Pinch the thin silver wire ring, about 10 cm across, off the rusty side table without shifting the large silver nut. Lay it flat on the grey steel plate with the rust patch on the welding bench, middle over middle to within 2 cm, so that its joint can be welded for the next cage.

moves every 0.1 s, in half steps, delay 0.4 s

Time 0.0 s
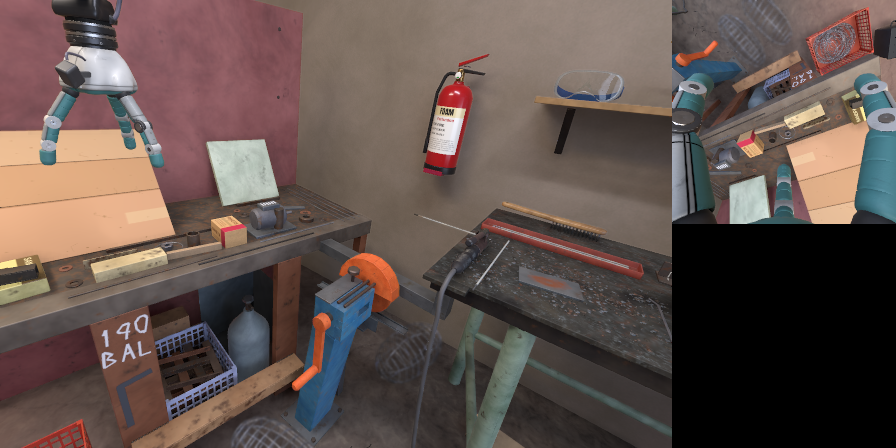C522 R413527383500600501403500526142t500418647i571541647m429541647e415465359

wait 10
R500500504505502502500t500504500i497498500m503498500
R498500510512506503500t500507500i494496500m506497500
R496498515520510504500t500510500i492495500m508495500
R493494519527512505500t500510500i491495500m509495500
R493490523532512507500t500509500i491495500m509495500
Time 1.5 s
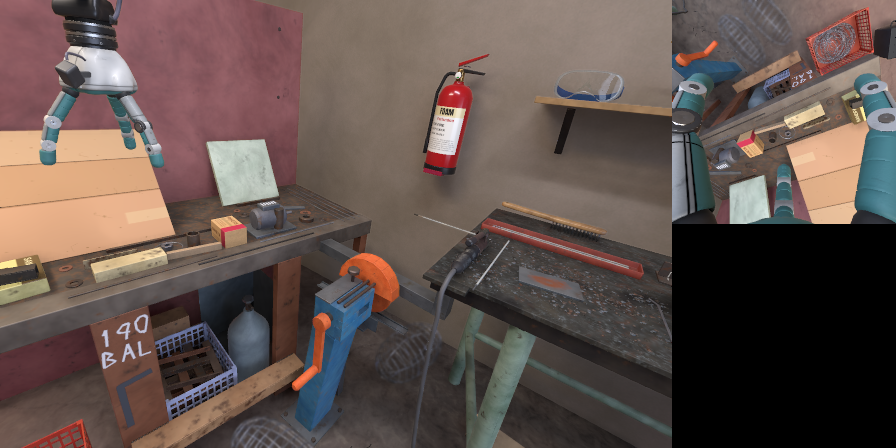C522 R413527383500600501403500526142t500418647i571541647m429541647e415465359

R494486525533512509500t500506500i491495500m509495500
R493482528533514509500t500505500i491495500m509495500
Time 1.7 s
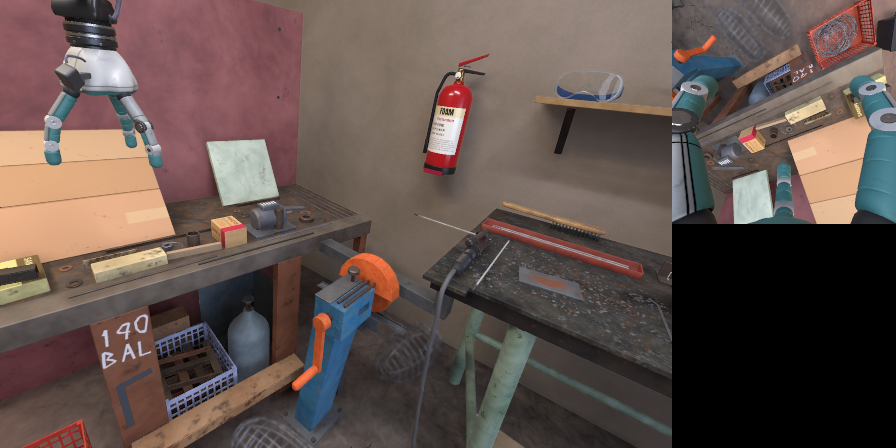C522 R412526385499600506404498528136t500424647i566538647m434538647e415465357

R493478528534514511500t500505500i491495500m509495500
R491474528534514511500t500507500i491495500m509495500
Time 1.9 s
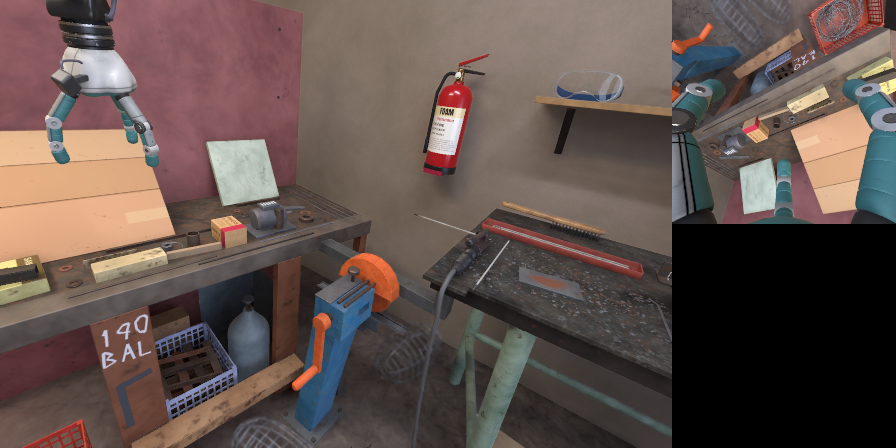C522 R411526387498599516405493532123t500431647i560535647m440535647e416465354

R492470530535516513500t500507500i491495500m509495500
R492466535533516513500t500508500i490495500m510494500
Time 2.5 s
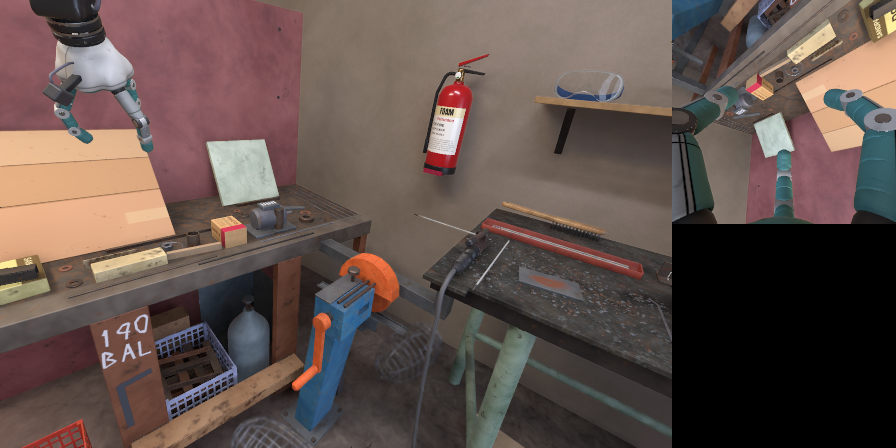C522 R409518398492585551414468539087t500444647i543525647m457525647e417465342

R482480570511524524500t500509495i491495493m508495493
R480488576506526526500t500510490i491495496m509495496
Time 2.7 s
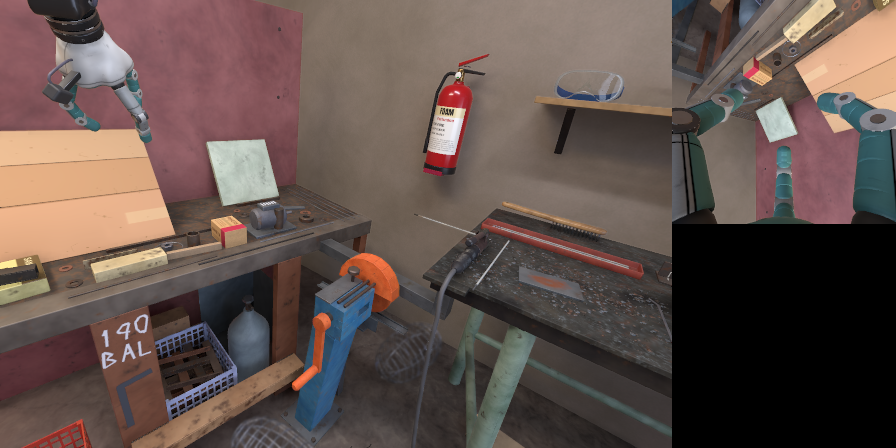C522 R408515401491581558417462540077t500448647i538522645m462522645e417465341

R478494576501526526500t500511488i492495499m509495499
R479496578497526528500t500510491i491495499m509495499
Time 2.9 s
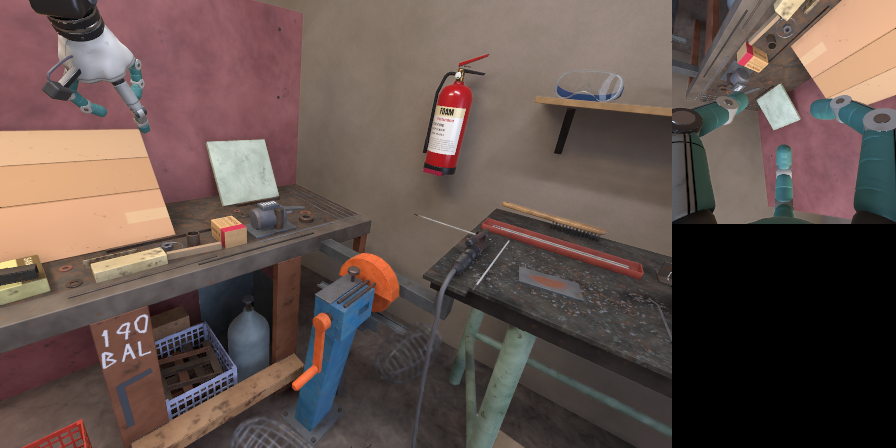C522 R407511406490575565423453543063t500453647i531518638m469518638e416465341

R481498577497526526500t500509496i496497500m505497500
R484500569496524524500t500507499i495497500m505497500
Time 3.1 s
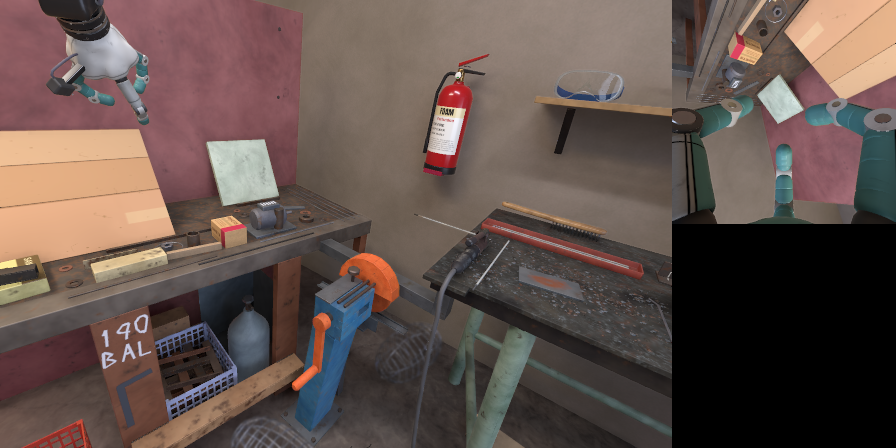C522 R405510414489573568431445548051t500459643i526515633m474515633e415465346

R483502559496520520500t500506500i496498500m504498500
R488502545496516515500t500505500m503498500
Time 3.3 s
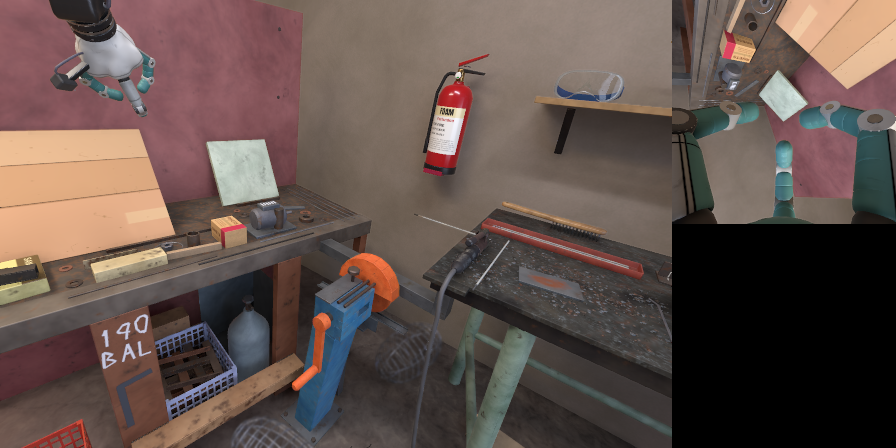C522 R403509421489572569441439554038t500466635i521512633m480512633e413465353

R491502533498510510500t500506500i498499500
R497500517498506505500t500506500
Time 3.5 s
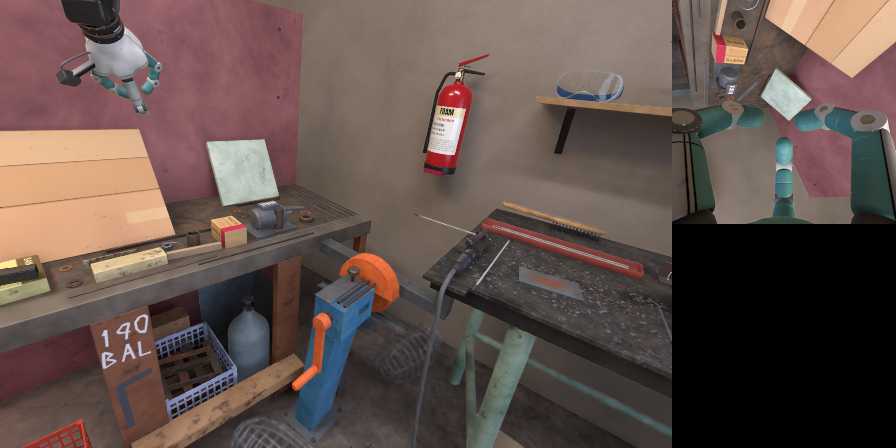C522 R401509429489571569452435559029t500472633i517510633m483510633e412465361

Rt500505500
Rt500501499i499499499m501499499
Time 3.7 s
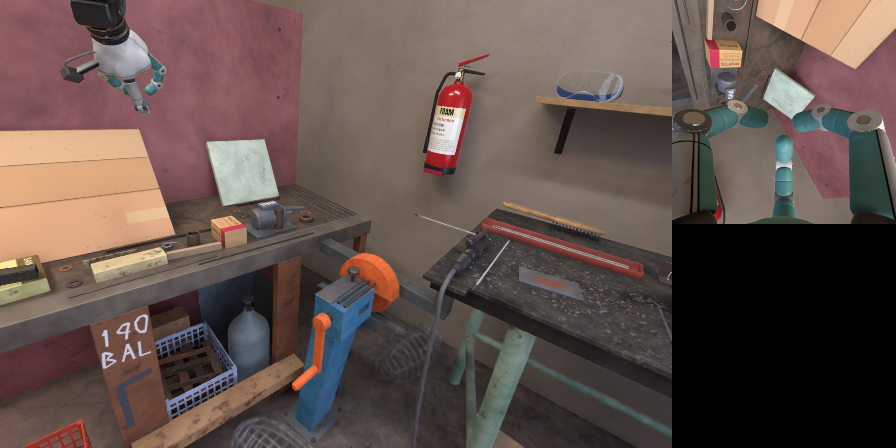C522 R399509436488572568462433564022t500476633i514508633m486508633e409465370

Rt500503498i495497497m505497497
Rt500502500i499500500m501500500
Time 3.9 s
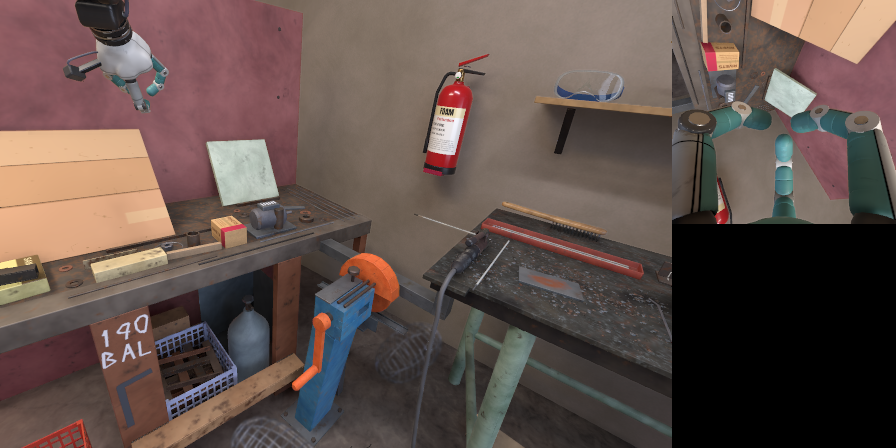C522 R398509438488572568465433565019t500479633i514508633m486508633e409465371

R500502500t500502499i498499499m502499499
R500508500t500501501i502501502m498502502e502510499
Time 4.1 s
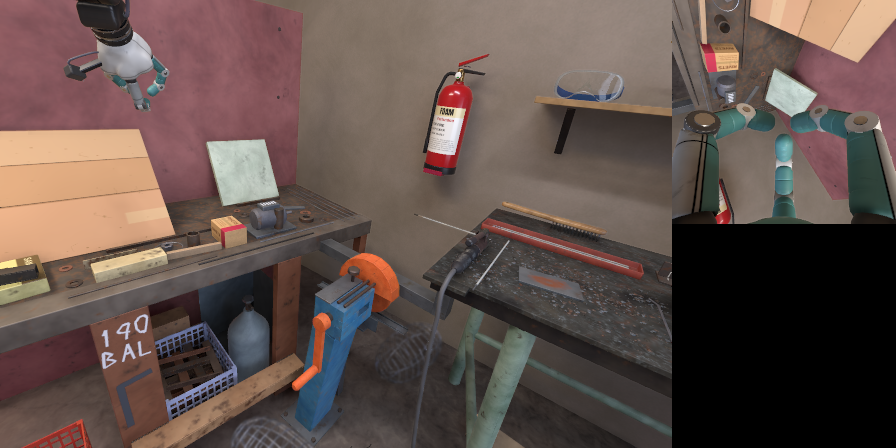C522 R398509438489572568466433565017t500482633i514508633m486508633e409465372

R500518500i502501501m498501501e502520499
R500530500e501532497
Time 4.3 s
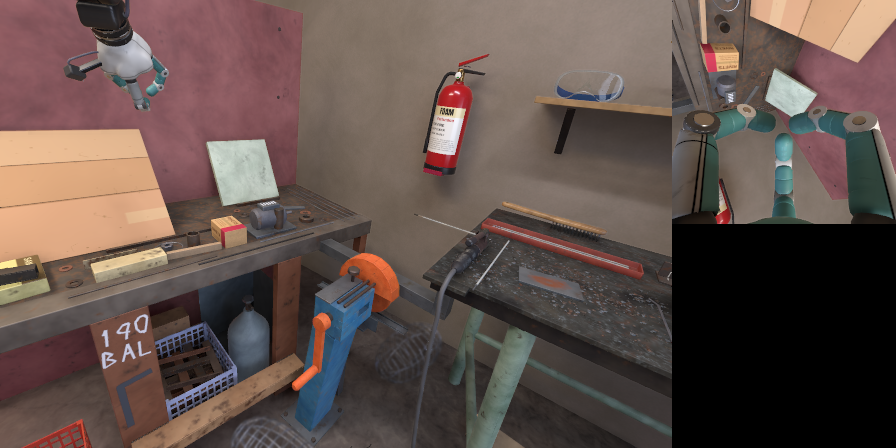C522 R398509438489572568465433565013t500483632i511506631m489506631e409465372

R500540500e500540500
R500550500e501546502
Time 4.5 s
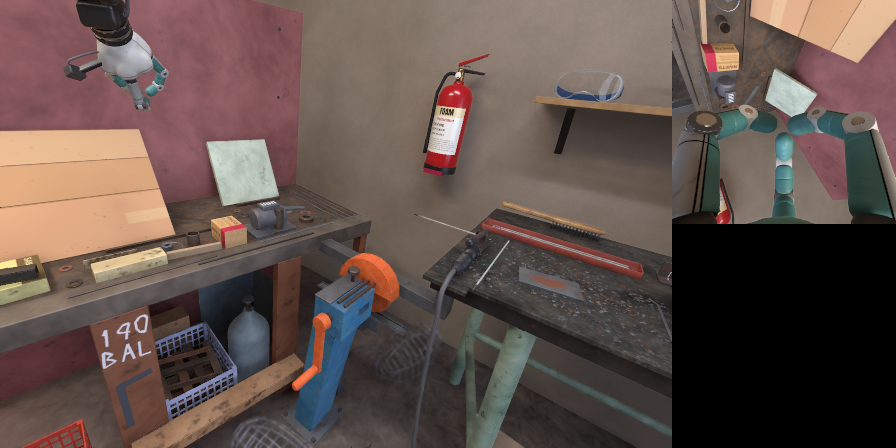C522 R398510438489572568465433566012t500484632i511507631m489506631e409465372

R500558500e500548504
R500558500e500548504
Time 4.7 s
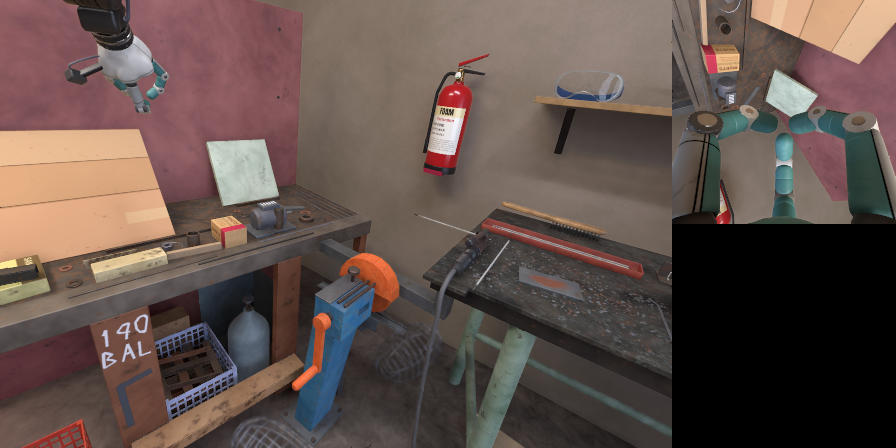C522 R398512438489572568465433565014t500484633i512507632m487507632e409467372

R500556500503500501500e500548504
R500556500e501548502
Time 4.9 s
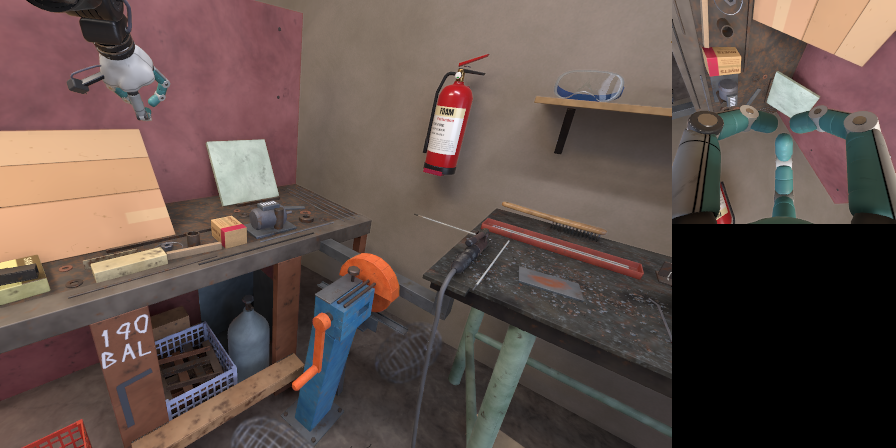C522 R398516438489572568465433565015t500484633i513508633m487508633e409470372

R500554500e501548502
R500556500e501548502
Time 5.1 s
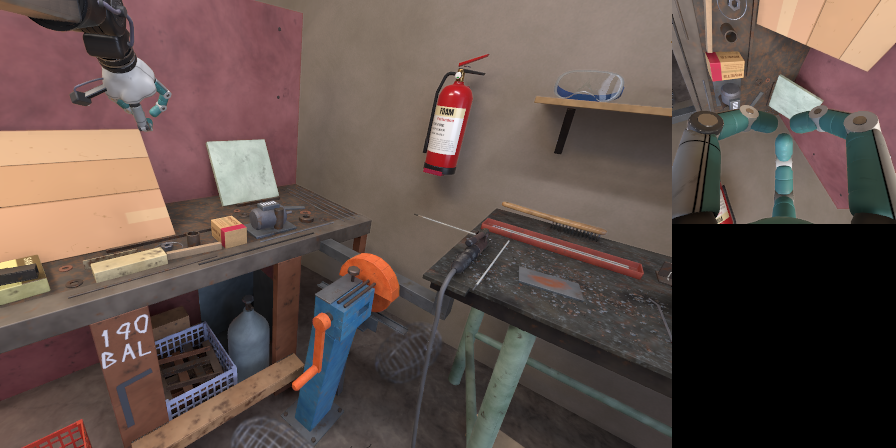C522 R398523438489573567465434566015t500484633i513508633m487508633e409478373

R500556500e501548502
R500556500e501548502
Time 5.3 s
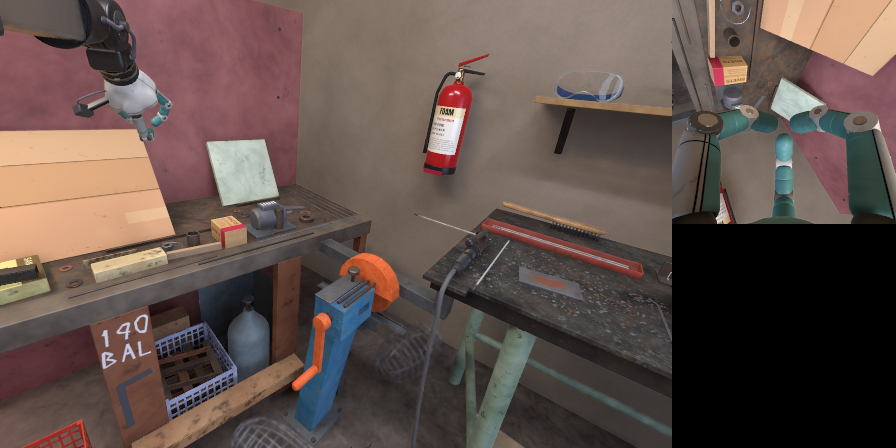C522 R398527438489573567465434566015t500484633i513508633m487508633e409480373

R500556500e500548500
R500554500e500548500
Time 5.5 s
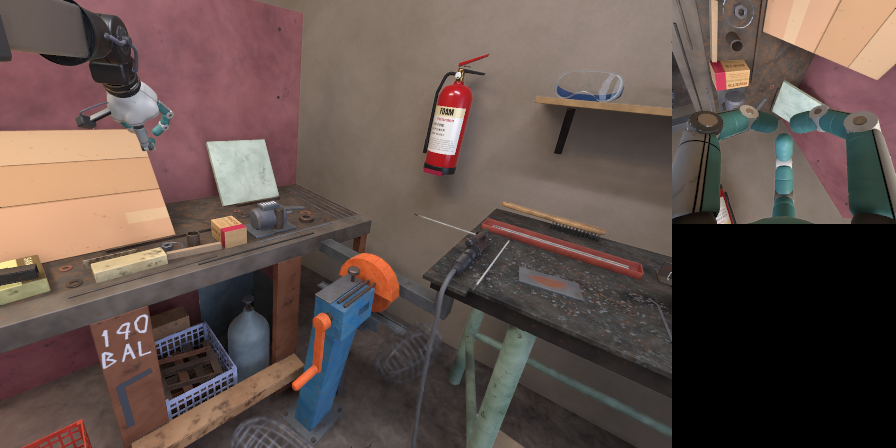C522 R398532438489573567465434566015t500484633i513508633m487508633e409485373

R500554500e500548500
R500556500e501548502
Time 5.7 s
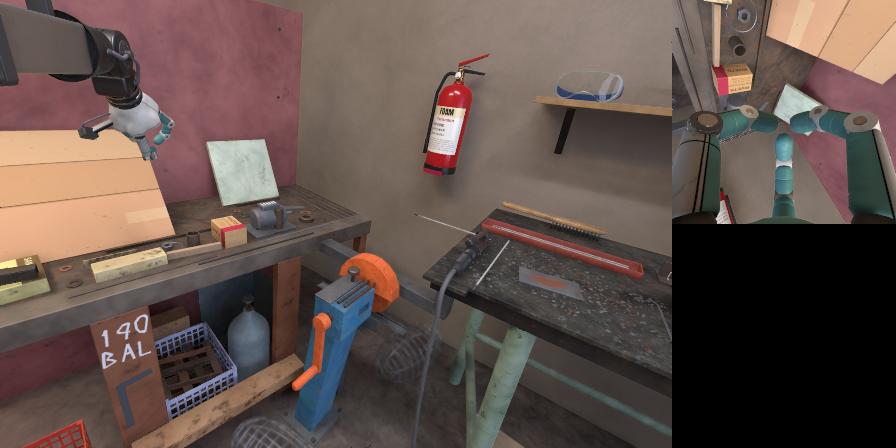C522 R398537438489573567465434567015t500484633i513508633m487508633e409490373

R500554500e500548500
R500556500e500548500
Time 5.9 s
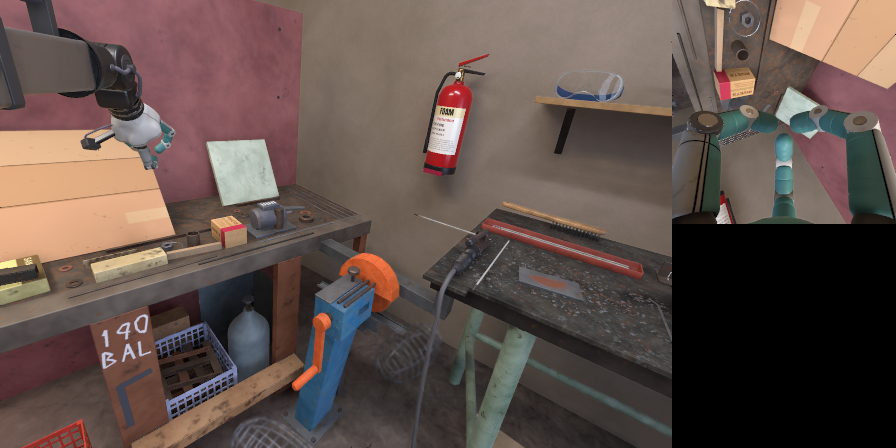C522 R398543438489573567465434567015t500484633i513508633m487508633e409498373

R502554499e500548500
R500556500e501548502
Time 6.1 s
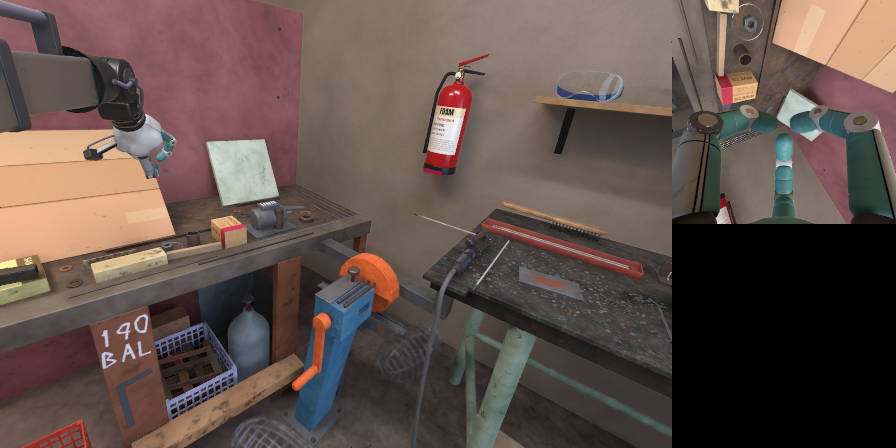C522 R398547438489573567465434566015t500484633i513508633m487508633e409500373

R500554500e500548500
R500556500e500548500
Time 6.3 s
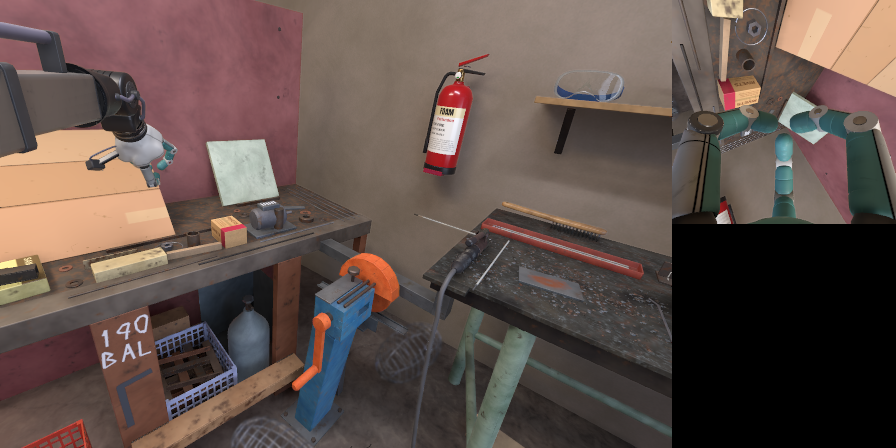C522 R398552438489573567465434566015t500484633i513508633m487508633e409505373

R500552500e502548499
R500546500e500548496
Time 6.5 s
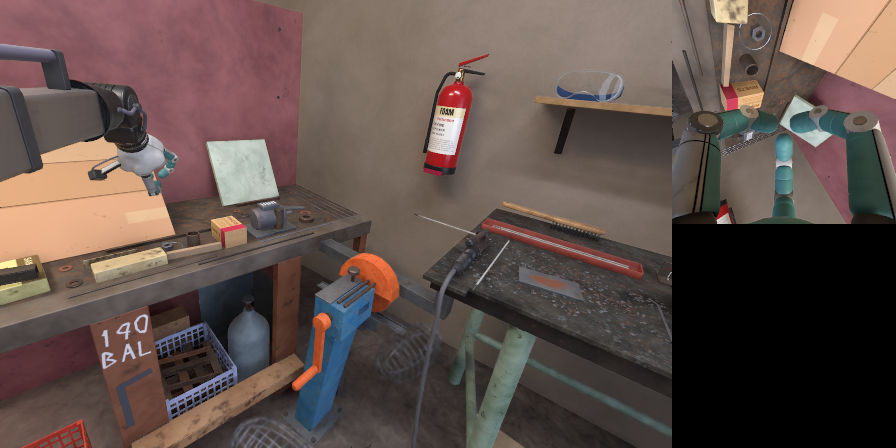C522 R398558438489573567465434566015t500484633i513508633m487508633e409513373

R500536500e501540493
R500522500e500526496
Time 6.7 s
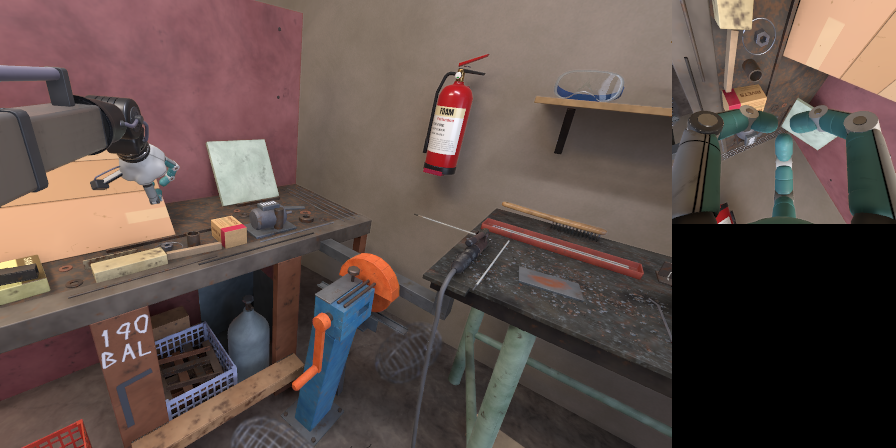C522 R398563438489573567465434566015t500484633i513508633m487508633e409518373

R502508499
hold
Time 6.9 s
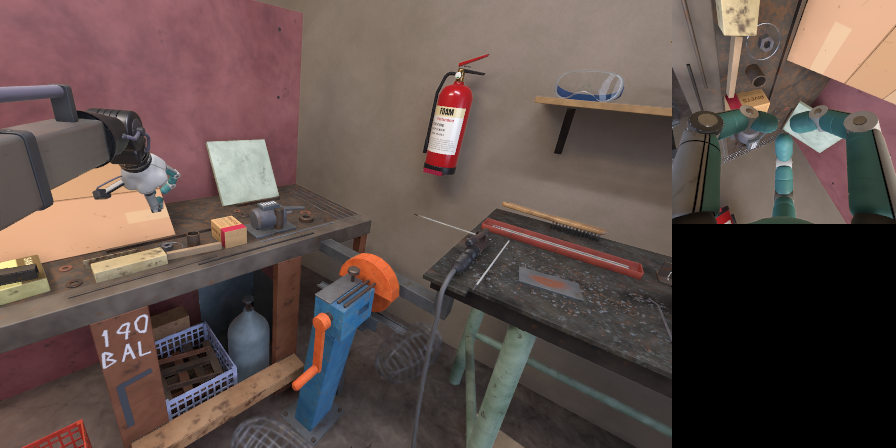C522 R398567438488573567465434566015t500484633i513508633m487508633e409520373

hold
hold
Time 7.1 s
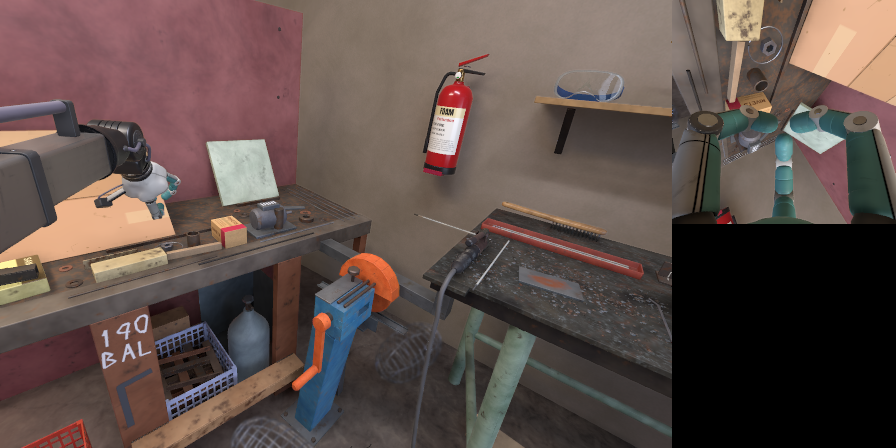C522 R398570438488572568466432565015t500484633i513508633m487508633e409525372

R498508505496500500500
R497516512488500499500
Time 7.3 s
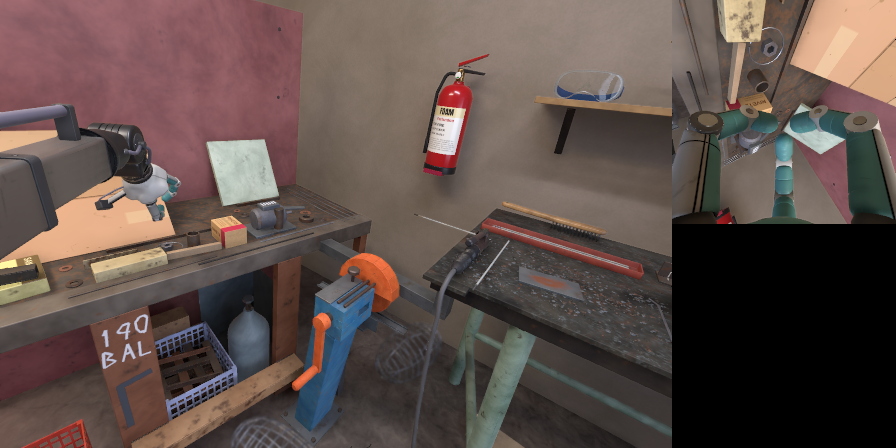C522 R398571438488572568466432565015t500484633i513508633m487508633e409526372

R496528524480500496500
R496534530473500495500
R495538537469500495500
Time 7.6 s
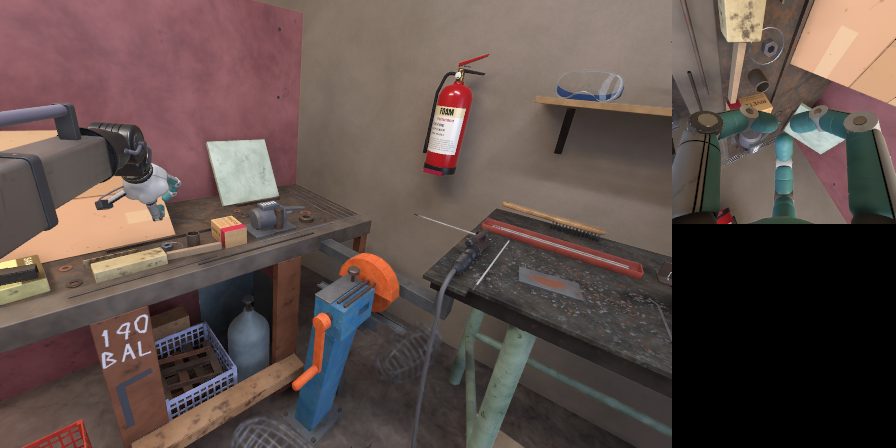C522 R398570438488572568466433565015t500484633i513508633m487508633e409526372

R494536540467500496500
R494534540466500494500
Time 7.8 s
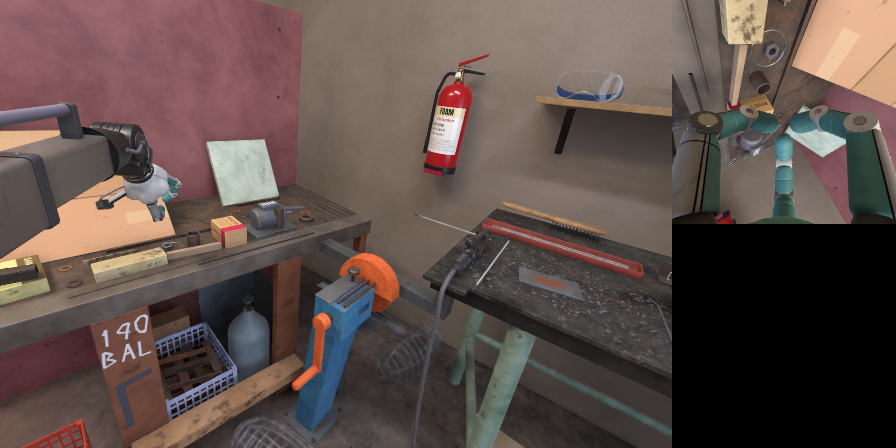C522 R398572439489574566465435568015t500484633i513508633m487508633e409526374

R494532540466500494500
R494528540466500494500
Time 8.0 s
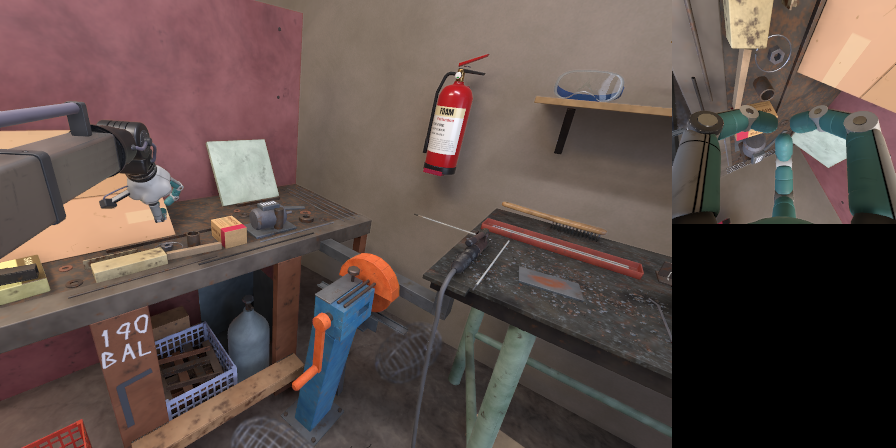C522 R398575442490580559464442573015t500484633i513508633m487508633e407526381

R494524540466500494500
R494518540464500495500
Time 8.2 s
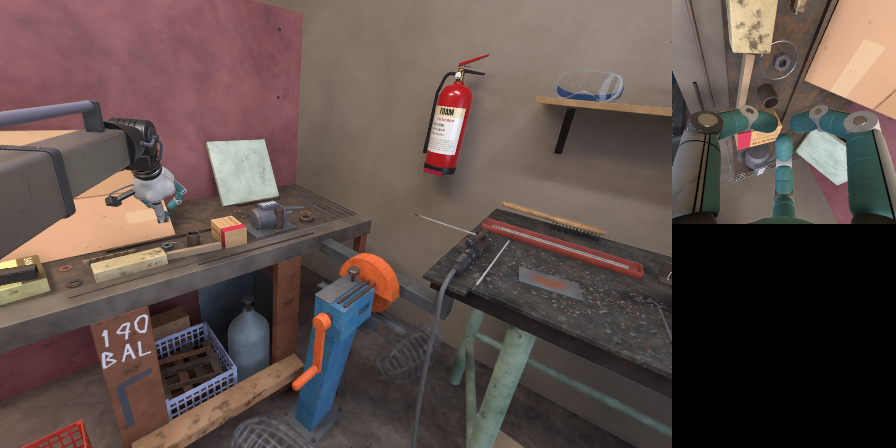C522 R397579445491586550463451579015t500484633i513508633m487508633e406526391

R494514540466500494500
R495508537469500495500
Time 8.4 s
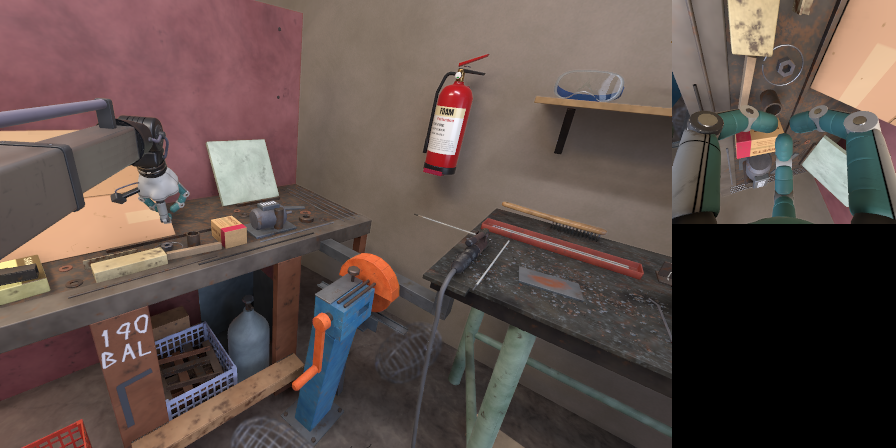C522 R397583449493592539462461584015t500484633i513508633m487508633e404526401

R496504530474500497500
R498502523479500499500
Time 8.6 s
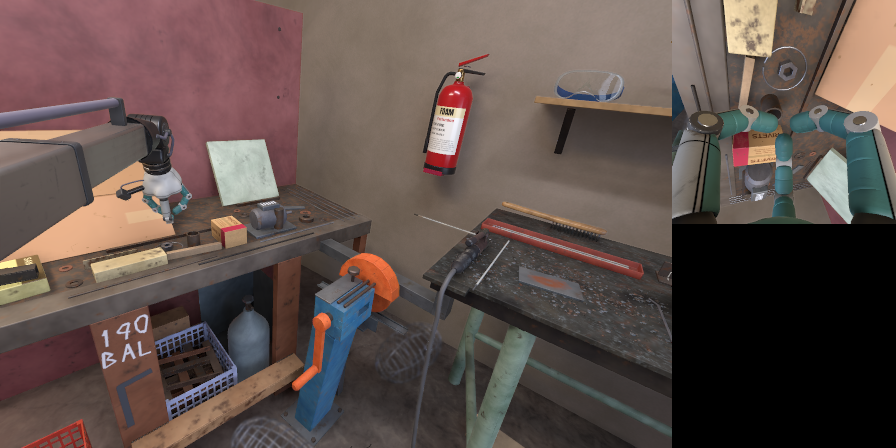C522 R396585453495596528462472588015t500484633i513508633m487508633e402526411

R499502516486500498500
R500500509492500497500
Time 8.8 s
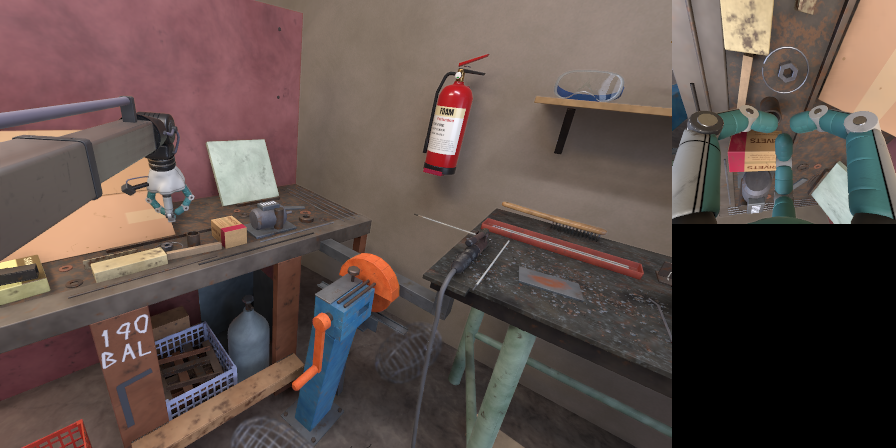C522 R396587458498599514461486591015t500484633i513508633m487508633e400526427

hold
hold
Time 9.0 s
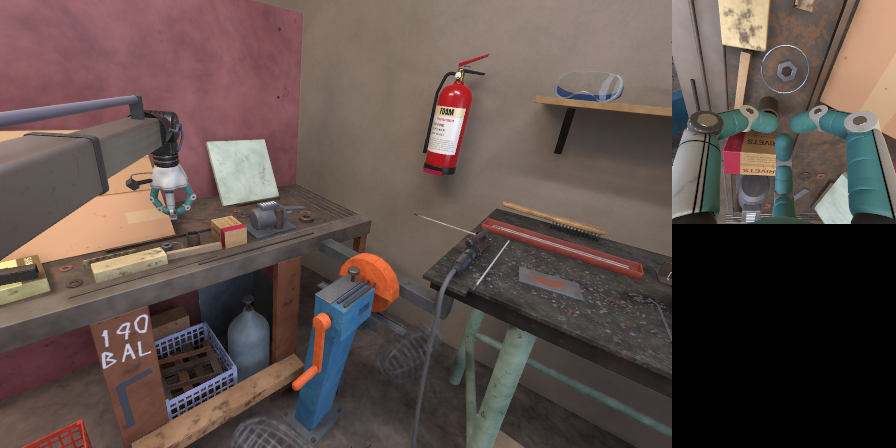C522 R396587460499600507461493592015t500484633i513508633m487508633e399526431

hold
R500504500
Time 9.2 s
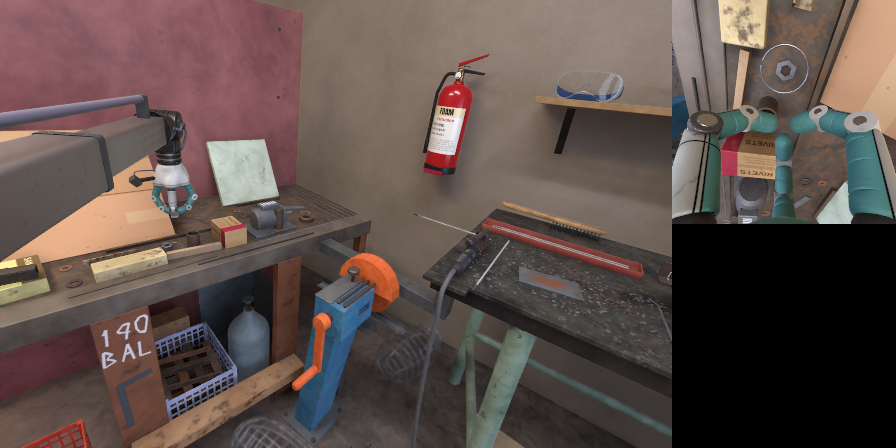C522 R395588462500600501461499592015t500484633i513508633m487508633e398526437

R500514500e500514500
R500530500e500530500
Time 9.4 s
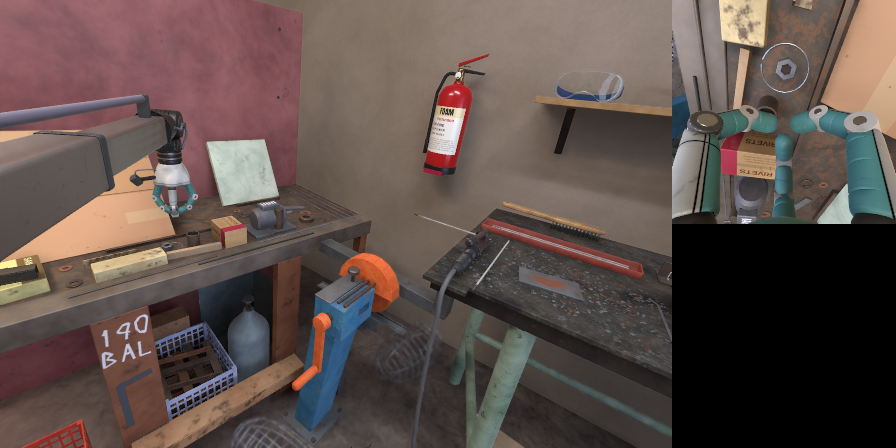C522 R396588462500600500461500592015t500484633i513508633m487508633e398526437

R500546500e500542500
R500560500e500548500
R500562500e500548500
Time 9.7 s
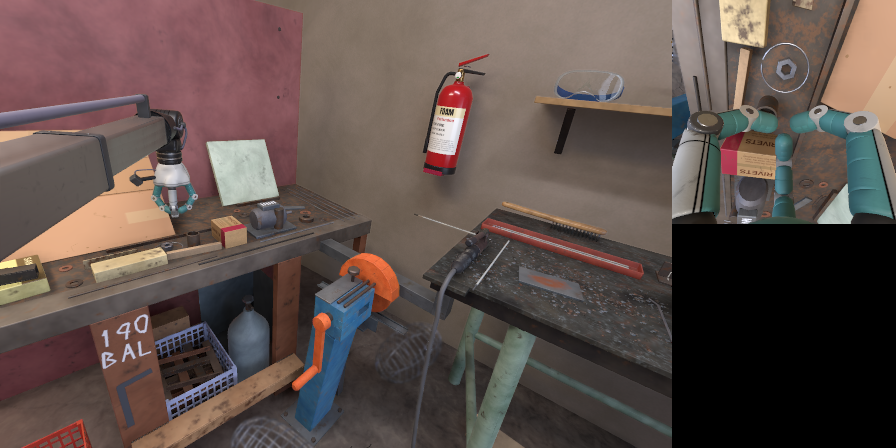C522 R396588462500600500461500592015t500484633i513508633m487508633e398527437

R500560500e500548500
R500560500e500548500
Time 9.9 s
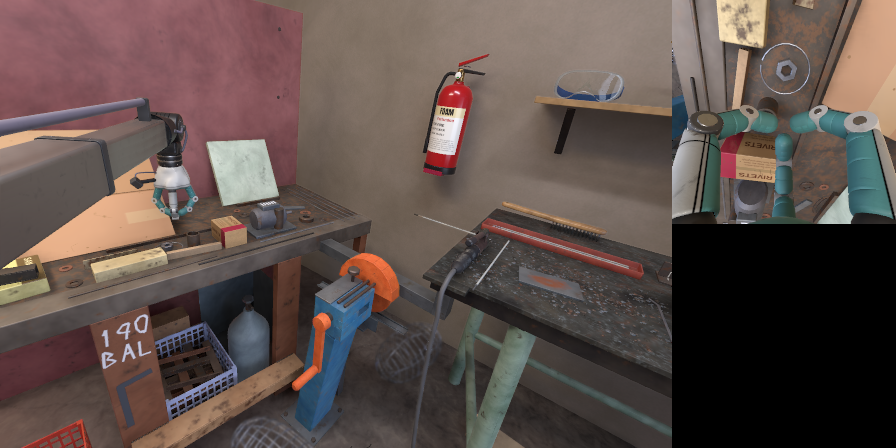C522 R396590462500600500461500592015t500484633i513508633m487508633e398529437

R500560500e500548500
R500560500e500548500
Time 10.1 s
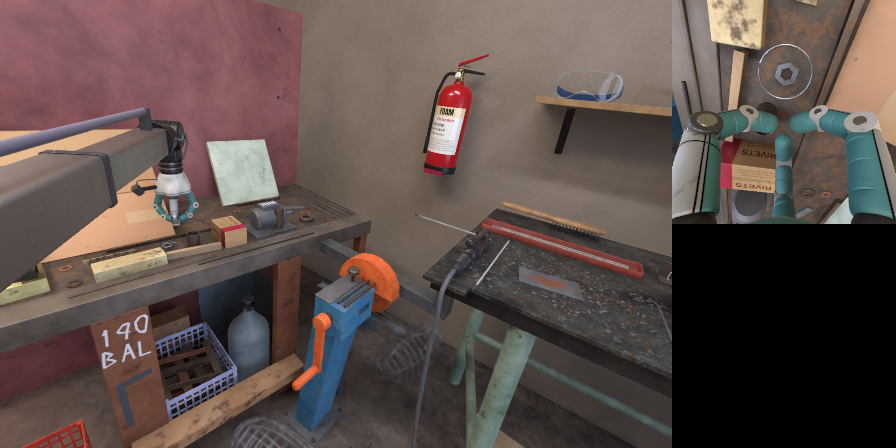C522 R395597462500600500461500592015t500484633i513508633m487508633e398536437

R500554500e500548500
R500540500e500540500
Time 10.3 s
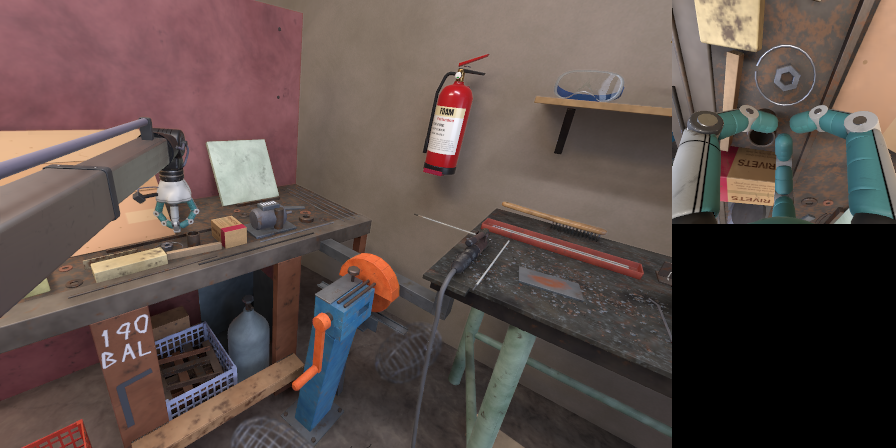C522 R395601462500600500461500592015t500484633i513508633m487508633e398539437

hold
hold
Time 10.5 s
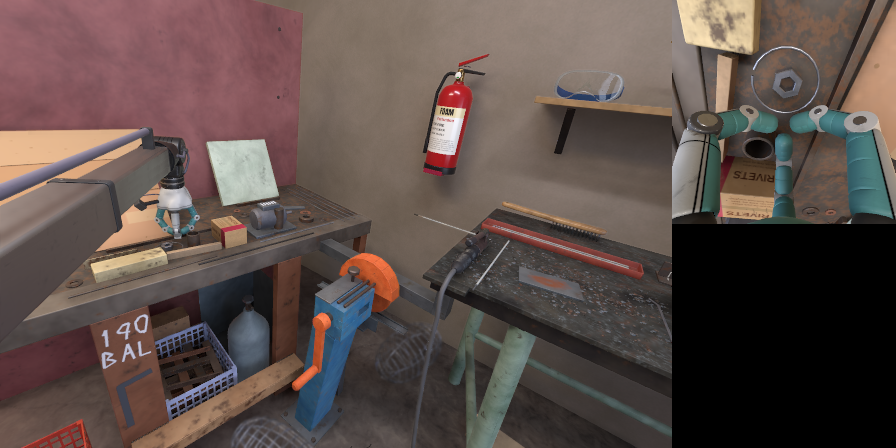C522 R395606462500600500461500592015t500484633i513508633m487508633e398544437

hold
hold
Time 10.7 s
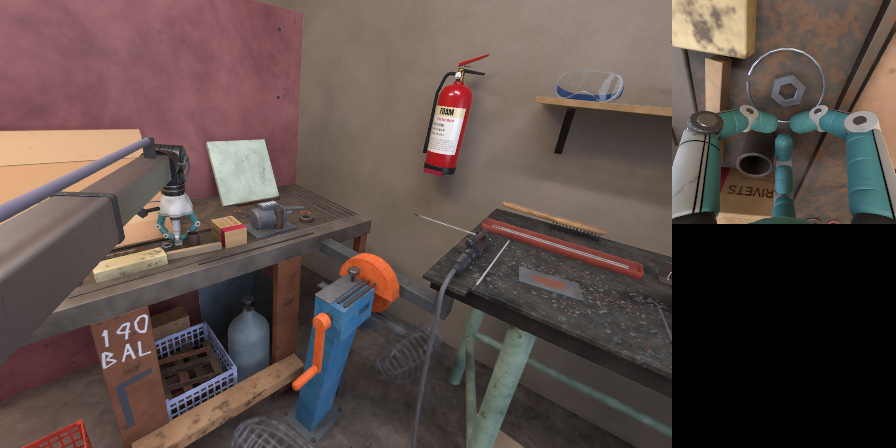C522 R395612462500600500461500592015t500484633i513508633m487508633e398551437

hold
Rt500502500i499499500m502499500
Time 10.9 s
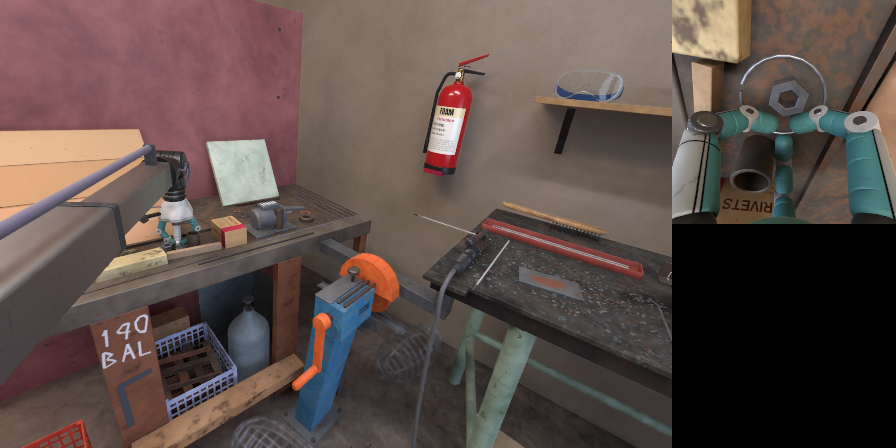C522 R395613462500600500461500592014t500485632i513508632m487507632e398552437

Rt500505500i496498500m504498500
Rt500505500
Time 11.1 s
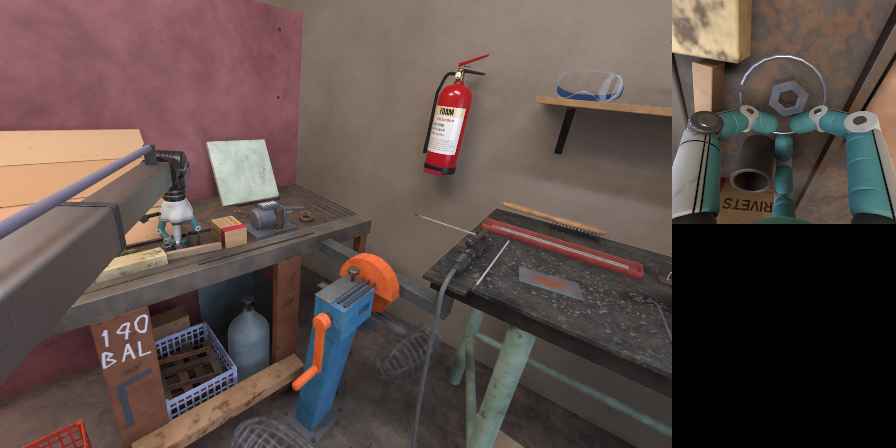C522 R395613462500600500461500592014t500485633i513508632m487507632e398552437

Rt500505500i496498500m504498500
Rt500505500i496497500m504498500
Rt500505500i496497500m504497500
Rt500505500i495497500m500499500
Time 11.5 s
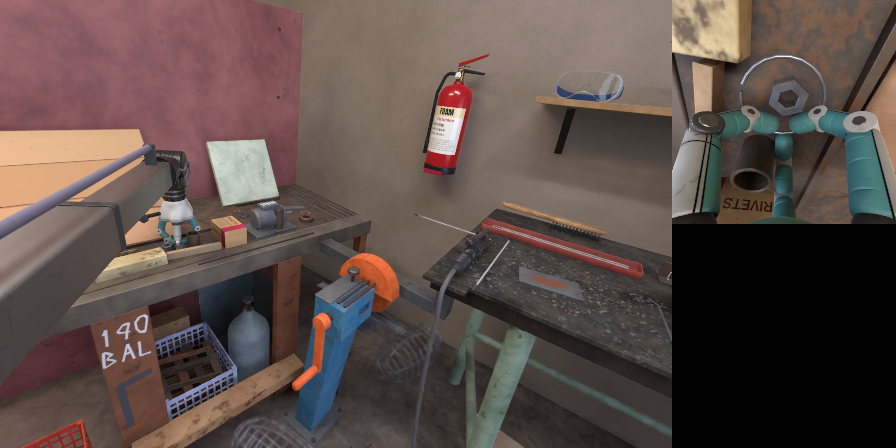C522 R395613462500600500461500592009t500488633i511507633m489506632e398552437

Rt500502498i498499498m502499498
Rt500503497i495498496m505497496
